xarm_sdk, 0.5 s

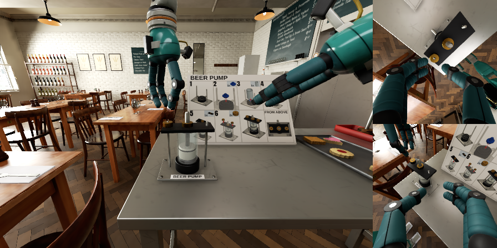R 461 -152 1057, 59 54 -60, 68 -73 0, 33, tips 0 -26 145, 12 24 146, -12 25 147. L 532 47 1039, 0 -1 -100, -77 -64 1, 26, tips 0 22 145, 12 -21 146, -12 -21 146. Base. Head 0 17. Camera 202 -1 1085, 96 0 -30, 0 -100 0
right.set_servo_cartesian([461.3, -152.0, 1057.5, 179.7, -53.2, 43.0])
right.set_gripper_position(224)
right.move_thumb(0.0, -25.7, 145.2)
right.move_index(11.5, 24.4, 146.2)
right.move_middle(-11.5, 24.8, 146.7)
left.set_servo_cartesian([532.3, 47.0, 1038.9, 179.6, -0.5, -50.5])
left.set_gripper_position(177)
left.move_thumb(0.0, 22.2, 145.2)
left.move_index(11.5, -21.4, 146.3)
left.move_middle(-11.5, -20.9, 146.0)
base.move(0.0, 0.0, 0.0)
head.move(-0.1, 17.2)

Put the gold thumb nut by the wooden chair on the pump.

right.set_servo_cartesian([461.1, -151.6, 1057.7, 179.8, -53.1, 43.0])
left.set_servo_cartesian([495.1, 100.4, 1054.6, 180.4, -27.8, -46.6])
left.set_gripper_position(226)
left.move_thumb(0.0, 26.0, 145.2)
left.move_index(11.5, -24.9, 146.3)
left.move_middle(-11.5, -24.5, 146.0)
